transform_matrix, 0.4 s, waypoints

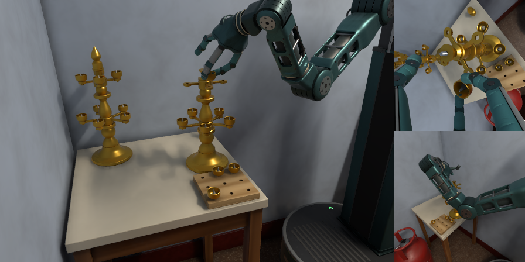R 610 1 1057, 33 -46 -82, -21 81 -54, 71, tips 0 -80 153, 10 6 152, -34 20 153. Base. Camera 893 815 1252, -25 -88 -41, -96 29 -3
matrix: -0.920 -0.215 0.327 0.610 -0.354 0.814 -0.461 0.001 -0.167 -0.540 -0.825 1.057; gripper: 0.071; thumb: 0.000 -0.080 0.153; index: 0.010 0.006 0.152; middle: -0.034 0.020 0.153
base: 0.000 0.000 0.000

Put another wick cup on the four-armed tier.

matrix: -0.920 -0.215 0.327 0.606 -0.351 0.822 -0.448 -0.018 -0.172 -0.527 -0.832 1.046; gripper: 0.056; index: 0.006 0.004 0.150; middle: -0.029 0.017 0.152
